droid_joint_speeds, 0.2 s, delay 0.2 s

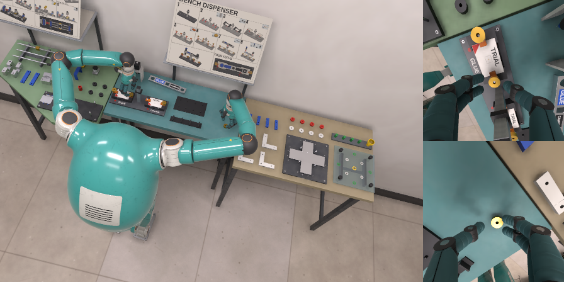R joints 88 103 -69 105 -79 77 -26, 457 -443 838, 0 1 -100, -64 -77 -1, 30, tips 0 -24 145, 12 23 147, -12 23 147. L joints 114 58 -72 108 -81 92 56, 467 102 884, -4 1 -100, 94 -34 -4, 33, tips 0 25 145, 12 -24 146, -12 -24 146. Torso joints 372. Base. Camera -600 -367 2462, 49 -1 -87, 21 -97 13

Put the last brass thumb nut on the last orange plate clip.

[0.01, 0.01, 0.01, 0.00, 0.01, 0.01, 0.00, 0.76, 0.000, 0.000, 0.000, 0.000, 0.000, 0.000, 0.000, 0.000, 0.000, 0.09, 0.46, -0.19, 0.19, 0.10, -0.24, 1.76, 0.75, 0.000, 0.005, 0.002, 0.000, -0.009, 0.005, 0.000, -0.004, 0.005, -0.006, 0.000, 0.000, 0.00]
